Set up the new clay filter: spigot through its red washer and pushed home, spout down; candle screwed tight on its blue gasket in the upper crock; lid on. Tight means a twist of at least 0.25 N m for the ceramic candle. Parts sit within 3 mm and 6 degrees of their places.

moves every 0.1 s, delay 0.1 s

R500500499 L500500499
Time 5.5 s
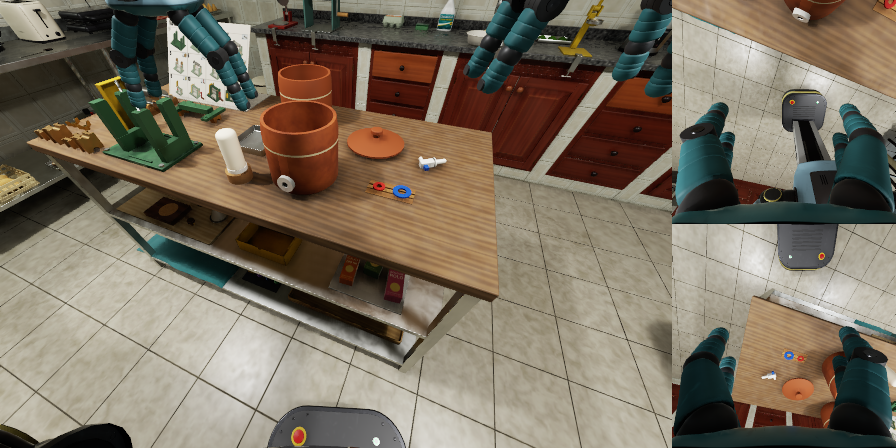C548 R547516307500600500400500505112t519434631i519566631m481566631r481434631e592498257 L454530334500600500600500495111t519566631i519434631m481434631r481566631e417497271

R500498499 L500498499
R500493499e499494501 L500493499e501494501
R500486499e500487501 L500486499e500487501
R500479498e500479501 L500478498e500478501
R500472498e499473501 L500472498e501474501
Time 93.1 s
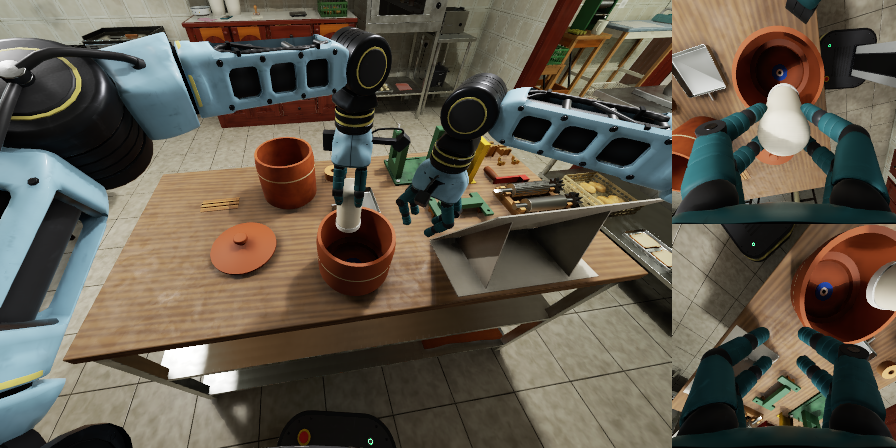C548 R544588332496600502419496559029t519477631i519523631m481523631r481478631e603536280 L508579342499600499488499401032t519524631i519476631m481477630r481523630e444525300

R525484487501476502500 Li503541477m503540477r503462479
R525484487501476502500 Li503541477m503540477r503462479
R525484488501476502500 L499499499i503541477m503540477r503462479
R525485488501476502500 Li503541477m503540477r503462479
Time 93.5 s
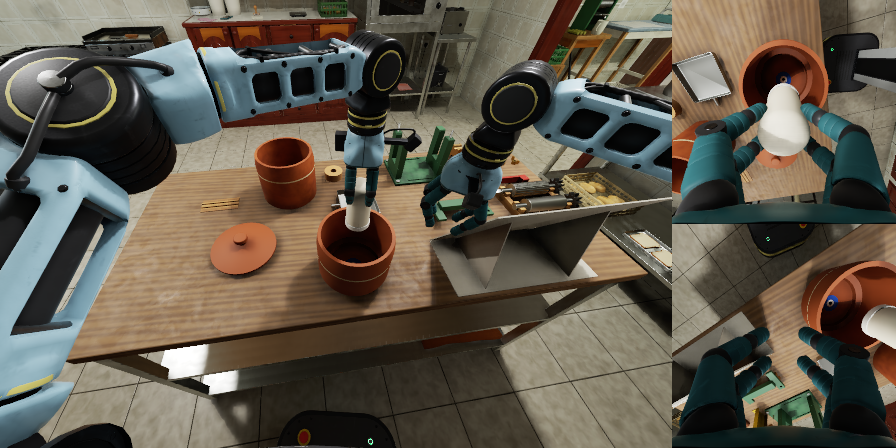C548 R552584328493600502407493535029t519477631i519523631m481523631r481478631e610536273 L512580343500600500488500401032t519524631i519476631m481477630r481523630e448526300

R522487489501479502500 Li503541477m503540477r503462479
R517489491501483501500 Li503541477m503540477r503462479
R510493493501489501500 Li503541477m503540477r503462479
R504496496500494500500 Li503541477m503540477r503462479
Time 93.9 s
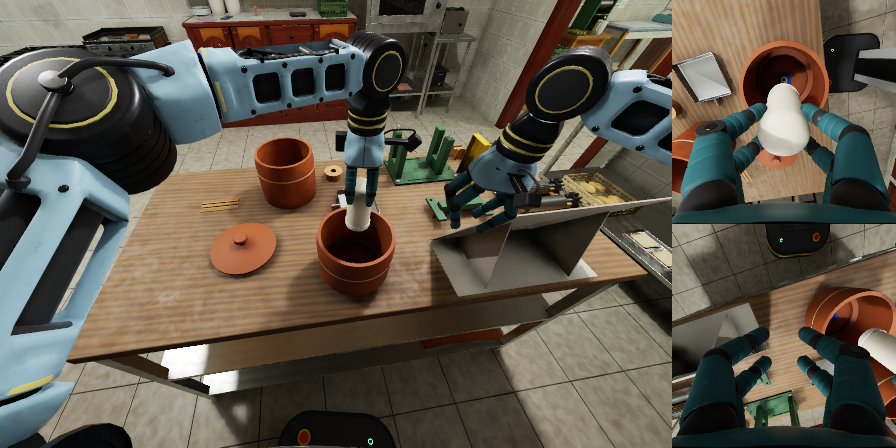C548 R559579325490599501401490511029t519477631i519523631m481523631r481478631e614538267 L512580343500600500488500401032t519524631i519476631m481477630r481523630e447526300

Li503541477m503540477r503462479
Li503541477m503540477r503462479
Li503541477m503540477r503462479
Li503541477m503540477r503462479
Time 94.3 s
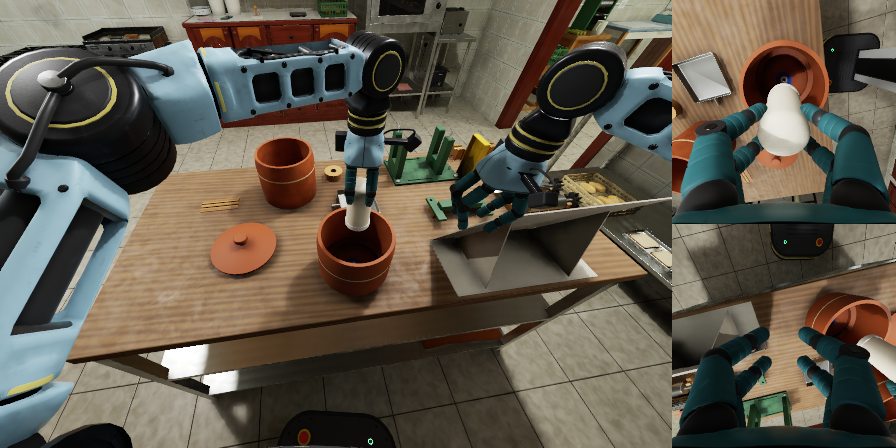C548 R561578324489599501401489506029t519477631i519523631m481523631r481478631e615538266 L512580343500600500488500401032t519524631i519476631m481477630r481523630e448526300

Li503541477m503540477r503462479
Li503541477m503540477r503462479
R498499499 L497498499i503541477m502540477r503462479
Li503541477m502540477r503462479
Li503541477m502540477r503462479
Li503541477m502540477r503462479
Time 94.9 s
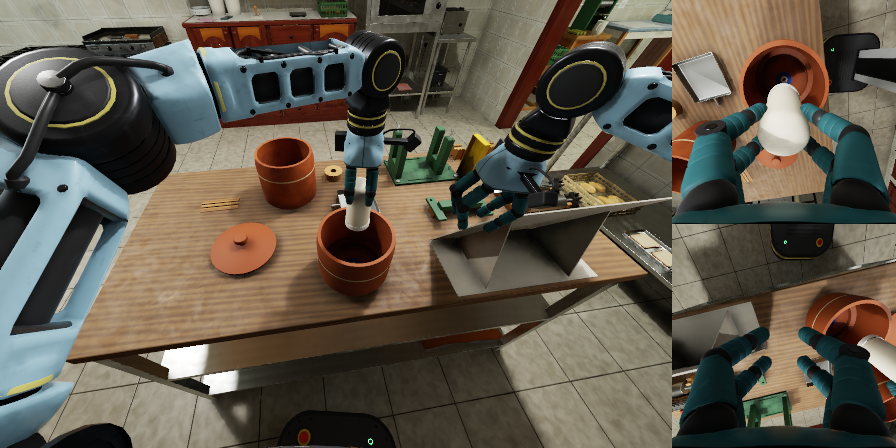C548 R561578324490599501401490506029t519477631i519523631m481523631r481478631e615538266 L511580343500600500488500401032t519524631i519476631m481477630r481523630e447526300

Li503541477m502540477r503462479
Li503541477m502540477r503462479
Li503541477m502540477r503462479
L499504498i503541477m502540477r503462479
L500515498i503541477m502540477r503462479
L501530498i503541477m502540477r503462479
L501547498499501501500i503541477m502540477r503462479
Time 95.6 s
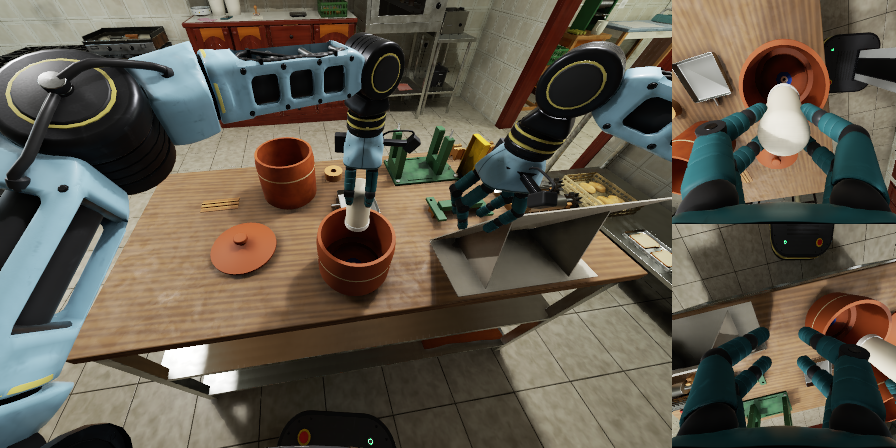C548 R561578324490599501401490506029t519477631i519523631m481523631r481478631e615538266 L511582343500600500488500401032t519524631i519476631m481477630r481523630e447526300

L500560498i503541477m502540477r503462479e501525507
L499568498i502541477m502540477r503462479e504528508
L498568498i502541477m502540477r503462479e504528507
L498564497i502541477m502540477r503462479
